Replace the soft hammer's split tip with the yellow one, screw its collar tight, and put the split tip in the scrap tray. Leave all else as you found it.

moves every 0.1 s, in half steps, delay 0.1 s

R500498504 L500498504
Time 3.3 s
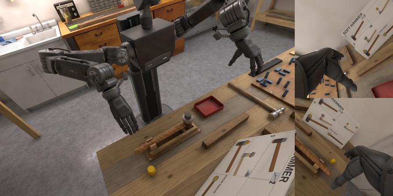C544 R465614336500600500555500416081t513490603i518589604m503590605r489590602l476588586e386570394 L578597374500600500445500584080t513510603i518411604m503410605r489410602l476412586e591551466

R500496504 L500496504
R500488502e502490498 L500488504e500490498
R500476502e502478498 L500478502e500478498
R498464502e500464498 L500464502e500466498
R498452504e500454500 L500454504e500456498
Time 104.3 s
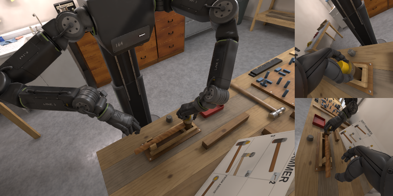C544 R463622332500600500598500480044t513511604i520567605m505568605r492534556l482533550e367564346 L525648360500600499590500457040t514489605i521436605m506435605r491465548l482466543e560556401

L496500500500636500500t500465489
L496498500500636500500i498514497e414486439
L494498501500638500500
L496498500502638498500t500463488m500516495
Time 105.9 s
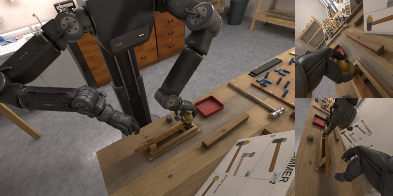C544 R462622332500600500598500480044t513511604i520567605m505568605r492534556l482533550e367564346 L525648360500600500407500463040t513487604i521435605m505434606r492464547l481465542e540552386

L498500504500540502500t502464488
L498500504498540502500e513500507
L498500504498540502500
L498500504500540500500
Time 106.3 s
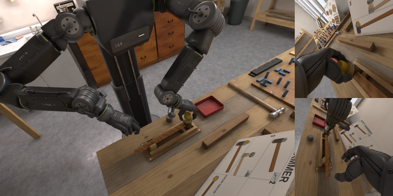C544 R462622332500600500598500480044t513511604i520567605m505568605r492534556l482533550e367564346 L525648359500600500401500487040t513487604i521435605m505434606r492464547l481465542e543551387

L498500504500540500500
L498498504500540500500
L498498504500540502500
L498498504500540502500
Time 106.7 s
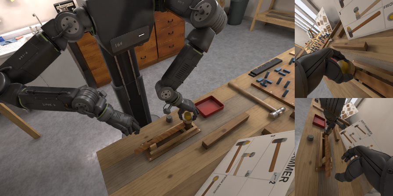C544 R462622332500600500598500480044t513511604i520567605m505568605r492534556l482533550e367564346 L525648359501600500401501511040t515487604i520435605m504434606r492464547l481465542e544549388

L498500504500540502500e513492507
L498500504500540500500t497464488m501518494e517500510
L498498504498540500500e530506519
L498498504498542500500t494464487e533514522
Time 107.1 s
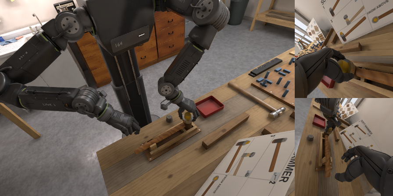C544 R463622332500600500598500480044t513511604i520567605m505568605r492534556l482533550e367564346 L525648360500600501406500534040t518487604i520434605m504434606r492464547l481465542e546547389

L498500502498538502500e535512524
L498500502500530502500
L498498502500522500500t492464487i499520496m501519494e520504514
L498498502500494500500e496498496
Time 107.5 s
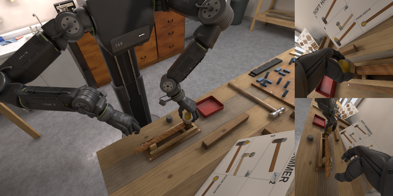C544 R463622332500600500598500480044t513511604i520567605m505568605r492534556l482533550e367564346 L525648360500600500415500553039t520486604i519433605m504435605r492464547l481465542e551549392

Lt488464486i499520495
hold
Lt488464486
hold
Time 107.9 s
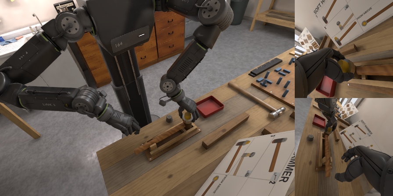C544 R462622332500600500598500480044t513511604i520567605m505568605r492534556l482533550e367564346 L525648360500600500413500550039t518486604i519434605m504434606r492464547l481465542e551549392

Lt494476494i500512498m501512497
L500498504498502500500t498496500i500502500m500502500
L500498504498500500500t500501500i500499500m500499500
L500500502498496500500t500501500i500499500m500499500
L500500502500486500500t499502500i500498500m500498500
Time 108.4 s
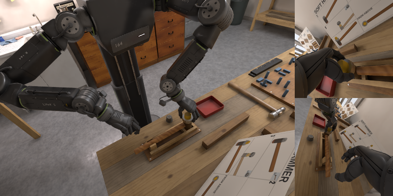C544 R462622332500600500598500480044t513511604i520567605m505568605r492534556l482533550e367564346 L525648360500600500413500550042t519488605i519432605m503433606r492464547l481465542e551549392

L500500502500466500500t499502500i500498500m500498500
L500498502500440500500t498509500i500493500m501493500r500501502l500501502
L500498504500412500500t496507500r500501503e470516483
L500500504500392500500t496504500i500497500m501496500r500503504l501502505e448504470
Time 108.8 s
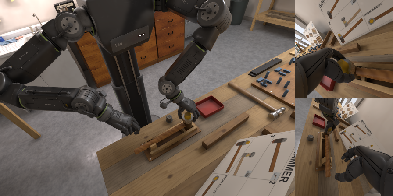C544 R462622332500600500598500480044t513511604i520567605m505568605r492534556l482533550e367564346 L525648359500600500405500532049t518491605i520429605m504430606r492464547l481465543e550552391

L500498502498382500500t496500500i500501500m501500500r500501505l500501503e446496468
L498498500500378500500l501502503e451498473
L498496502500376500500t498499500m501501499r500500503l501501502e464504482
L500498502500376500500l501501502e473506489
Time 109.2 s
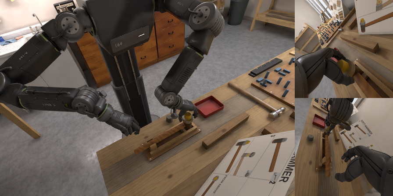C544 R462622332500600500598500480044t513511604i520567605m505568605r492534556l482533550e367564346 L525648360500600499406500465056t514495605i520426605m505426606r492466552l482467547e541552387

L500498502500376500500r500500502e486508498
L500498502500376500500l500500501e498512504
L500498502500376500500l500500501
L502498502498376502500
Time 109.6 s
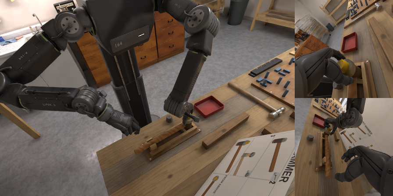C544 R462622332500600500598500480044t513511604i520567605m505568605r492534556l482533550e367564346 L525648360500600500456500410055t513495605i520427605m506427605r492466555l482468549e538553386

L502500502498376502500
L504500504498376502500
L502500504500376502500
L502498504500376502500e577514560
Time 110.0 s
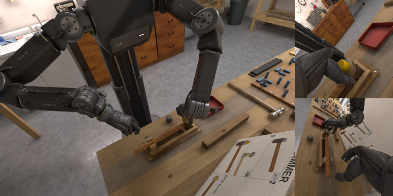C544 R462622332500600500598500480044t513511604i520567605m505568605r492534556l482533550e367564346 L524648360500600499530499405055t513495605i520427605m506427605r492466555l482468550e546557390

L502498504500376502500e583518571
L502498504498376502500
L504498504498376502500
L502498504498376502500
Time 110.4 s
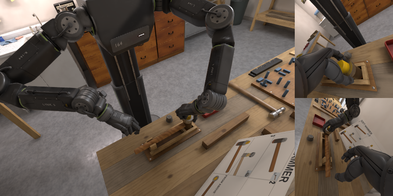C544 R462622332500600500598500480044t513511604i520567605m505568605r492534556l482533550e367564346 L525648360501600500588499452055t513495605i520427605m506427605r492466555l482468550e560559402

L502498504498376502500
L500498502498376502500
L498498502498376502500
L498490502498392502500
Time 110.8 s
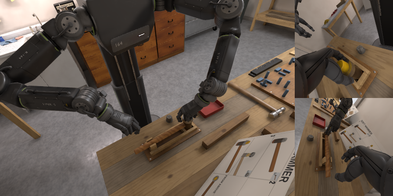C544 R463622332500600500598500480044t513511604i520567605m505568605r492534556l482533550e367564346 L525648360501600500597499525055t513495605i520427605m506427605r492466555l482468550e570555413

L500470504498432500500
L501456506498468500500
L499452506498488500500
L497454506498492500500
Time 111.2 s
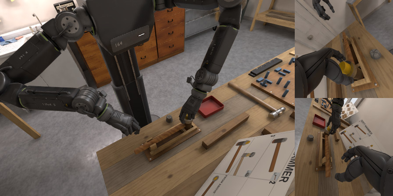C544 R462622332500600500598500480044t513511604i520567605m505568605r492534556l482533550e367564346 L525645360500600500573500568055t513495605i520427605m506427605r492466555l482468550e570542411

L497456506500492500500e498454500
L493458509500490500500e503466510
L476462521500480500500e515486524
L456470537502468500500e522506532
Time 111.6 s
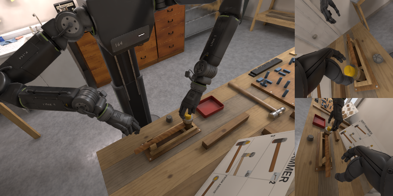C544 R463622332500600500598500480044t513511604i520567605m505568605r492534556l482533550e367564346 L524637360500600499570501572055t513495605i520427605m506427605r492466555l482468550e570534411

L442484553502460500500
Re500502500 L436502558502456500500e526574537
L441524551500456500500e521614542
L449544544500456500500e509640543
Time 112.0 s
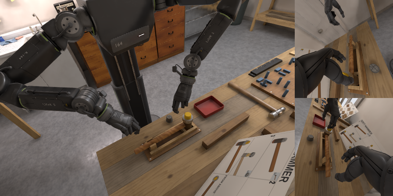C544 R462622332500600500598500480044t513511604i520567605m505568605r492534556l482533550e367564346 L515633367500600499552500585055t513495605i520427605m506427605r492466555l482468550e574539417

L460562535500456500500e494640535
L469570530498458500500e480622522
L476568523498470500500
L480558518
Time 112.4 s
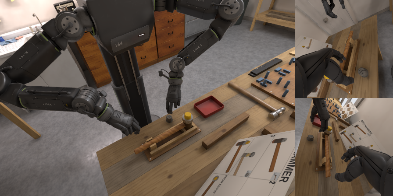C544 R463622332500600500598500480044t513511604i520567605m505568605r492534556l482533550e367564346 L507644374501600500525500597055t513495605i520427605m506427605r492466555l482468550e573566423

L487536512
hold
L498504502
hold
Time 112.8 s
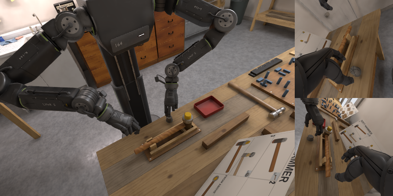C544 R462622332500600500598500480044t513511604i520567605m505568605r492534556l482533550e367564346 L504650376501600500521500598055t513495605i520427605m506427605r492466555l482468550e572571424

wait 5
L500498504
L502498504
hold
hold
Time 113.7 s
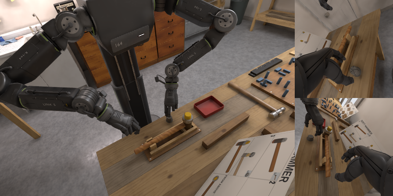C544 R462622332500600500598500480044t513511604i520567605m505568605r492534556l482533550e367564346 L505651376500600500521500598055t513495605i520427605m506427605r492466555l482468550e572571424

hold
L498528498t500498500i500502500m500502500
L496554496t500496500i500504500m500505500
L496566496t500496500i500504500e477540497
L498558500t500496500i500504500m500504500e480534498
